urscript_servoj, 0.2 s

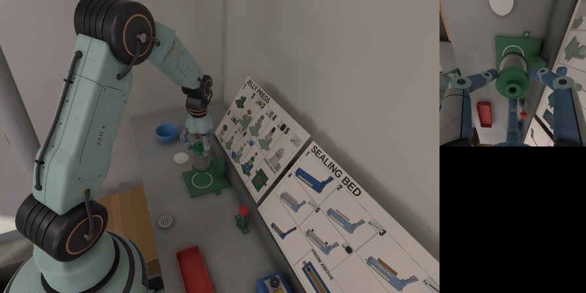R joints -32 25 107 -6 43 69, 390 250 952, -1 0 -100, 83 -55 0, 59, tips 0 -38 147, 33 19 146, -33 19 146. Torso joints 285. Base. Camera 104 -390 1571, 38 65 -66, 87 -49 1
servoj([-0.5573, 0.4285, 1.8649, -0.0977, 0.7514, 1.2125])
rq_move(148)
set_thumb([0.000, -0.038, 0.147])
set_index([0.033, 0.019, 0.146])
set_middle([-0.033, 0.019, 0.146])
set_torso([0.285])
set_base([0.000, 0.000, 0.0000])

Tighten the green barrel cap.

servoj([-0.5572, 0.4286, 1.8647, -0.0973, 0.7514, 1.2382])
rq_move(158)
set_thumb([0.000, -0.034, 0.147])
set_index([0.029, 0.017, 0.146])
set_middle([-0.031, 0.018, 0.146])
set_base([0.000, 0.000, 0.0002])
